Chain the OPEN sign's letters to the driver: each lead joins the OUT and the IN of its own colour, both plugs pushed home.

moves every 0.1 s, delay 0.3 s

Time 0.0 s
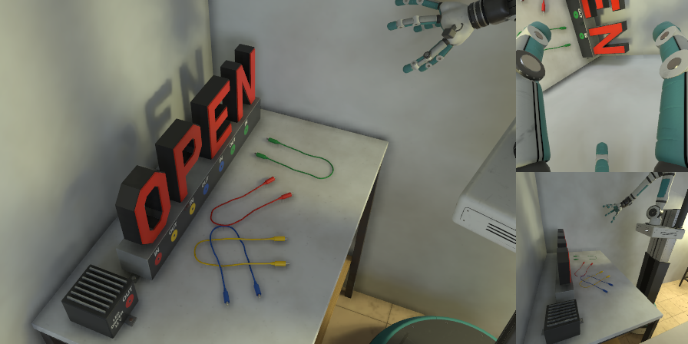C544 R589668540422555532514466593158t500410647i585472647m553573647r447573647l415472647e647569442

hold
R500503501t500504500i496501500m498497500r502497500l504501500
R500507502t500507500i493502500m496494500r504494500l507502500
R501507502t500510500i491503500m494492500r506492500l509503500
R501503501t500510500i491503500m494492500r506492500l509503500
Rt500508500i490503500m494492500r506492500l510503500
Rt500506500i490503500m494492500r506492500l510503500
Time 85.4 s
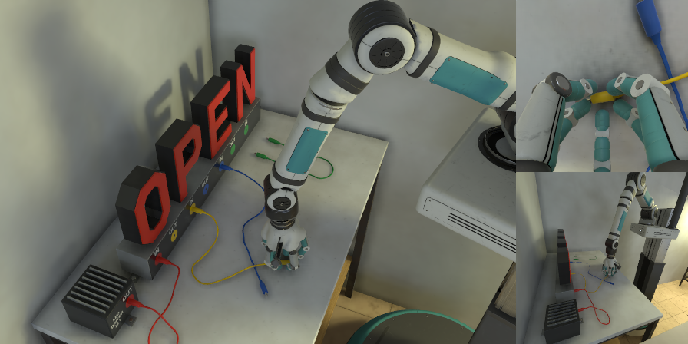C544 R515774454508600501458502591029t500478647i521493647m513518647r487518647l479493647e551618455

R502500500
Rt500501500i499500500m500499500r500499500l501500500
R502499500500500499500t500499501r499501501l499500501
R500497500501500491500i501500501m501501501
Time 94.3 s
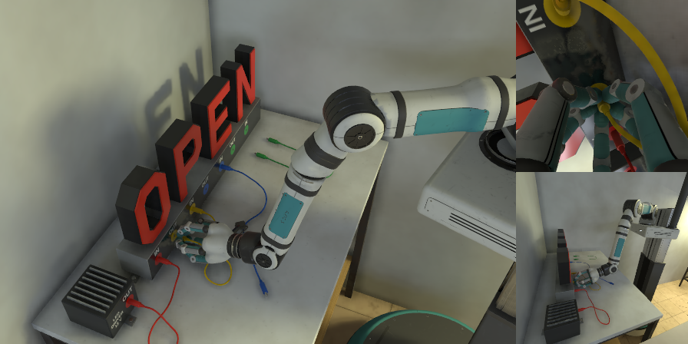C544 R449768467412528537471530409007t500488643i512496643m506510643r493508642l490496643e542656447

hold
R496498502
R500499501500500500500
R501499500
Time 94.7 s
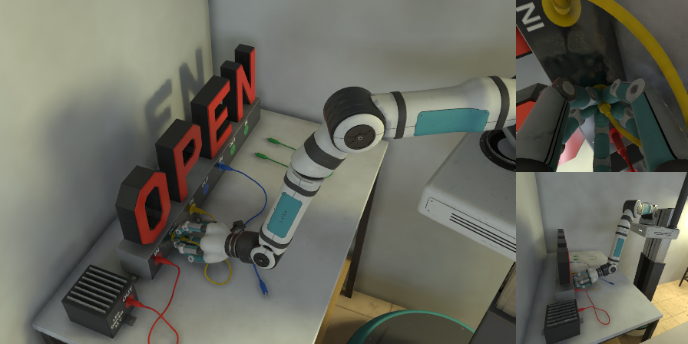C544 R448768467412528538471530409007t500488643i512496643m506510643r494508642l490496643e542657448

Rt500510494i484505489m491486489r510487489l515506489
R501499500t500503498i494502497m497495497r504495497l506502497
Rt500499500i501500500m501500500r500501500l499500500
hold
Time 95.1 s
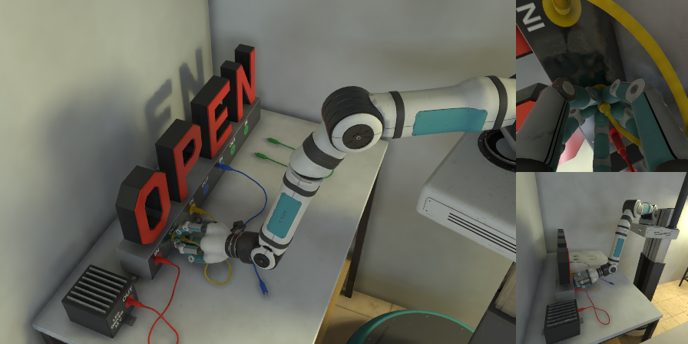C544 R448768467412528538471530409007t500488643i512496643m506510643r493509643l490496643e542656448

Rm500500499
Rt500499499i500500499m500500499r500500499l500500499
Rt500497500i502499500m501502500r499502500l498499500
Rt500492501i507498501m505506501r495507501l492498501
Rt500491503i510497503m506507503r494509503l488497503
Rt500493503i507498503m505506503l491498503
R502498500t500496502i504499502m503504502r497505502
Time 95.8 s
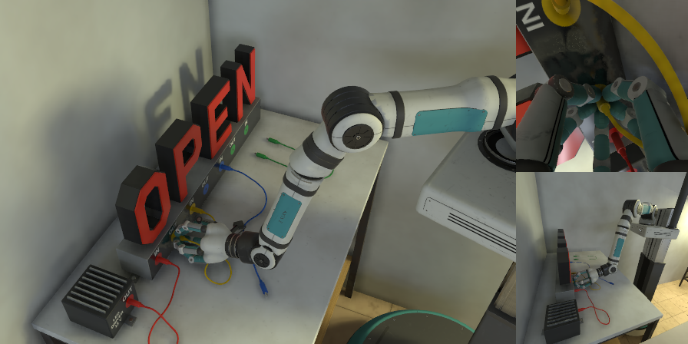C544 R448768467412528538471530409014t500484643i515495643m508513643r492511643l487495643e542656448

R505498499t500498501i502500501m502502501
R508498498r499502501
R512497495
R517494493t500499500m501501500
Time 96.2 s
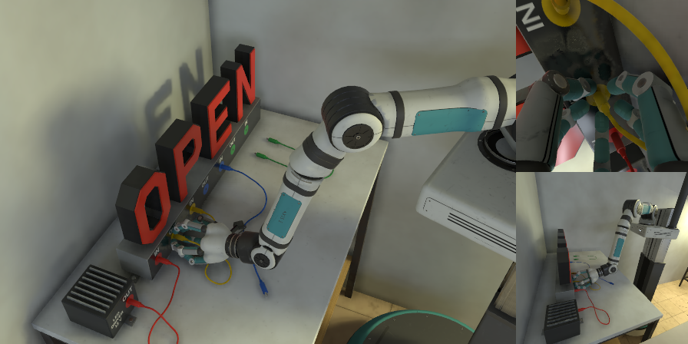C544 R449768467412528538471530409032t500476646i523492646m514519646r486519646l477492646e542656448

R519486493
R518480493500500499500
R516476492496500493500
R515476491493501487500
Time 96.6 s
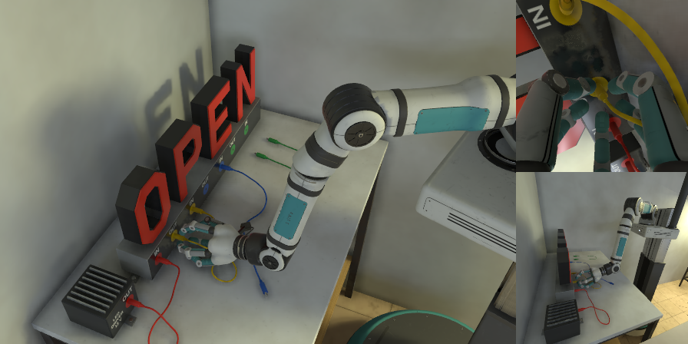C544 R454767464412528537471530409034t500475646i524492646m515520646r485520646l477492646e543653446

R517479489492503482500
R520485486492505478500
R520489485492505477500
R519491486492504478500
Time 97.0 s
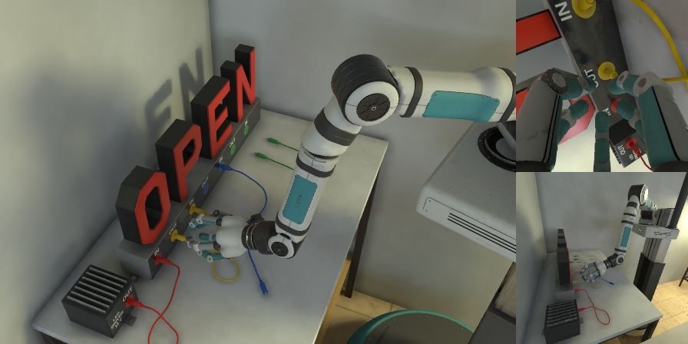C544 R461758461417543536474528407035t500474646i524492646m515521646r485520646l477492646e545637444

R516494488491504480500
R514496490490503482500
R512497492489502485500
R511497492488502488500
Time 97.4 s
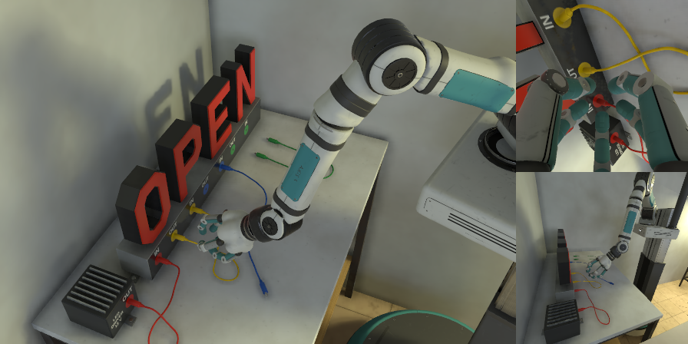C544 R470754454438571534476525406035t500474646i524492646m515521646r485520646l477492646e552619442

R512498492488501491500
R513498491489500493500t500501500i499500500m499499500r501499500l501500500
R521499486491501493500t500501500r500499500
R527500481493501492500t500506498i492503497m495493497r505493497l508503497
